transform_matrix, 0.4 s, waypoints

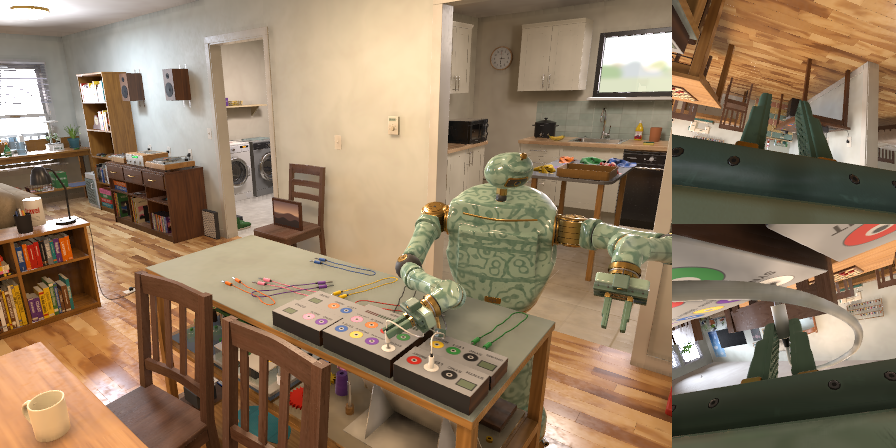R 765 -194 109, 68 -64 -37, 70 72 4, 13. L 686 337 209, 71 -12 -69, 17 99 1, 27. Base. Camera 1836 198 758, -85 -44 -28, -45 89 -3
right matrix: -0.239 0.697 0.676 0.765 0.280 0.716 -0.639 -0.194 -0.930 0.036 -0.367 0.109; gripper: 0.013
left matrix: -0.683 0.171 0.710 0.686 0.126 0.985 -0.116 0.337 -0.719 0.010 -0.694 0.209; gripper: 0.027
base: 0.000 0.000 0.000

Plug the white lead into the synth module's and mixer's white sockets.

right matrix: -0.258 0.698 0.668 0.768 0.289 0.715 -0.636 -0.197 -0.922 0.029 -0.386 0.081; gripper: 0.000
left matrix: -0.685 0.171 0.708 0.688 0.127 0.985 -0.116 0.336 -0.717 0.011 -0.697 0.207
